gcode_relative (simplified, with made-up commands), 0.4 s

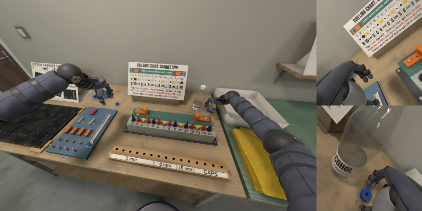R 720 -392 20, 0 0 -100, 99 17 0, 48, tips 15 15 124, 23 78 125, 6 79 125, -10 40 66, -21 39 59. L 600 281 217, 0 0 -100, -98 18 0, 49, tips 15 -15 124, 24 -79 126, 6 -78 126, -10 -40 66, -22 -39 60. Base. Camera 134 0 582, 75 0 -66, -1 -100 0

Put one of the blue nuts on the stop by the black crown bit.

T1 G91 G1 X-0.2 Y0.4 Z-1.8 A0.0 B0.0 C0.0 S43.1
T1 M100 (thumb) -0.1 3.9 1.0
T1 M100 (index) 0.0 -3.9 0.0
T1 M100 (middle) -0.5 -4.0 0.1
T2 G91 G1 X0.0 Y0.0 Z0.0 A0.0 B0.0 C0.0 S48.6
